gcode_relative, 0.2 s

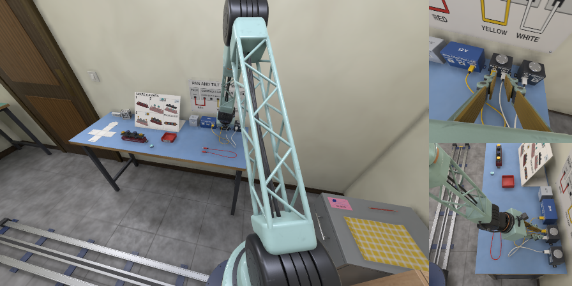R 867 -465 95, 56 -44 -70, -62 -79 0, 27. Base. Camera 51 165 789, 64 -41 -65, -54 -84 0

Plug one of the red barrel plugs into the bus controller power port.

G91 G1 X-7.5 Y18.6 Z-0.2 A0.0 B0.2 C7.7 S26.9
